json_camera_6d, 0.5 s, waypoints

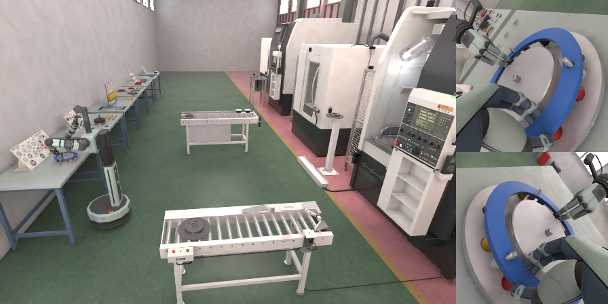R -2044 -4 3388, 0 91 42, 15 41 -90, 22, tips 13 23 104, 20 58 105, 6 57 105, -9 36 48. L -2014 91 3177, 0 91 41, 14 41 -90, 22, tips 12 -22 104, 19 -56 105, 5 -56 105, -8 -36 47. Base. Camera 2307, 1 -91 -41
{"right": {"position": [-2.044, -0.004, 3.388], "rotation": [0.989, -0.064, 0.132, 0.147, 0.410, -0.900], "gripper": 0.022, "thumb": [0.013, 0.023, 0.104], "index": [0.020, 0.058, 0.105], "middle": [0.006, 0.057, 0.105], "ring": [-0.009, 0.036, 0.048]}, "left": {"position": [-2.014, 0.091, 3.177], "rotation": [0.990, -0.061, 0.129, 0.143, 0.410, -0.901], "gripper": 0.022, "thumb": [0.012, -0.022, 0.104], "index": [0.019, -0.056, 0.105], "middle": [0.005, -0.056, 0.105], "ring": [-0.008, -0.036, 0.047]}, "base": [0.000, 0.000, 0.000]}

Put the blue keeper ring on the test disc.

{"right": {"position": [-2.043, -0.001, 3.387], "rotation": [0.991, -0.052, 0.122, 0.133, 0.409, -0.903], "gripper": 0.008, "thumb": [0.014, 0.040, 0.099], "index": [0.019, 0.049, 0.103], "middle": [0.005, 0.049, 0.103], "ring": [-0.009, 0.036, 0.047]}, "left": {"position": [-2.014, 0.094, 3.177], "rotation": [0.990, -0.061, 0.129, 0.143, 0.408, -0.902], "gripper": 0.007, "thumb": [0.016, -0.039, 0.099], "index": [0.019, -0.045, 0.102], "middle": [0.004, -0.047, 0.102], "ring": [-0.008, -0.036, 0.047]}, "base": [0.000, 0.001, 0.000]}
